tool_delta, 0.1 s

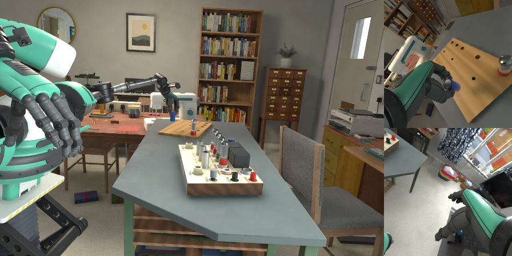R -236 147 441, 1 100 0, 99 -1 -15, 96, tips 15 -12 123, 21 106 124, 4 106 125, -13 107 122, -28 104 102. L -96 316 1613, 0 100 0, -51 0 -86, 22, tips 16 -28 124, 23 -66 125, 6 -65 125, -10 -41 57, -22 -41 52. Base. Camera 433, 1 24 97, 100 -5 0

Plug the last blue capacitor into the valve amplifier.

R500500500 L539527476500500506485t503473490i498514495m500514494r500499499l500500500 B500500500
